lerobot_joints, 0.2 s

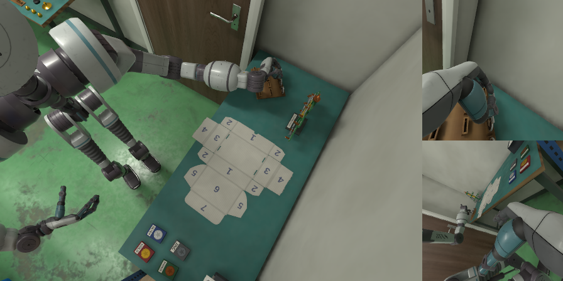R joints -6 80 -30 120 164 -46 -38, 236 -210 85, -56 83 -3, 81 53 -26, 119, tips 21 -14 152, 30 130 154, 6 130 155. L joints 12 34 37 92 -23 -82 137, 384 951 75, 41 68 -61, 86 -51 1, 0, tips 24 -43 133, 27 -72 136, 9 -54 80. Torso joints 481. Base. Camera 739 139 1183, -26 22 -94, 67 75 0
{"right_j1.pos": -6.0, "right_j2.pos": 80.1, "right_j3.pos": -30.3, "right_j4.pos": 119.9, "right_j5.pos": 163.9, "right_j6.pos": -45.9, "right_j7.pos": -38.5, "right_grip.pos": 100, "right_thumb_x.pos": 21.4, "right_thumb_y.pos": -13.6, "right_thumb_z.pos": 151.9, "right_index_x.pos": 29.9, "right_index_y.pos": 129.6, "right_index_z.pos": 153.6, "right_middle_x.pos": 5.8, "right_middle_y.pos": 130.3, "right_middle_z.pos": 154.5, "left_j1.pos": 11.7, "left_j2.pos": 34.4, "left_j3.pos": 36.7, "left_j4.pos": 91.8, "left_j5.pos": -22.6, "left_j6.pos": -82.2, "left_j7.pos": 137.1, "left_grip.pos": 0, "left_thumb_x.pos": 24.3, "left_thumb_y.pos": -42.7, "left_thumb_z.pos": 133.0, "left_index_x.pos": 27.4, "left_index_y.pos": -72.0, "left_index_z.pos": 135.6, "left_middle_x.pos": 8.7, "left_middle_y.pos": -53.9, "left_middle_z.pos": 80.5, "t1.pos": 480.8, "forward.pos": 0.0, "left.pos": 0.0, "turn_left.pos": 0.0}

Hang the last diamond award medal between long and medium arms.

{"right_j1.pos": -6.0, "right_j2.pos": 80.1, "right_j3.pos": -30.3, "right_j4.pos": 119.9, "right_j5.pos": 163.9, "right_j6.pos": -45.9, "right_j7.pos": -38.5, "right_grip.pos": 100, "right_thumb_x.pos": 21.2, "right_thumb_y.pos": -13.5, "right_thumb_z.pos": 151.9, "right_index_x.pos": 30.0, "right_index_y.pos": 129.5, "right_index_z.pos": 153.6, "right_middle_x.pos": 5.7, "right_middle_y.pos": 130.2, "right_middle_z.pos": 154.5, "left_j1.pos": 10.4, "left_j2.pos": 35.9, "left_j3.pos": 37.7, "left_j4.pos": 96.1, "left_j5.pos": -18.4, "left_j6.pos": -82.5, "left_j7.pos": 133.4, "left_grip.pos": 0, "left_thumb_x.pos": 25.1, "left_thumb_y.pos": -48.5, "left_thumb_z.pos": 130.2, "left_index_x.pos": 28.4, "left_index_y.pos": -65.8, "left_index_z.pos": 132.6, "left_middle_x.pos": 8.7, "left_middle_y.pos": -55.5, "left_middle_z.pos": 78.8, "t1.pos": 480.6, "forward.pos": 0.0, "left.pos": 0.1, "turn_left.pos": 0.0}
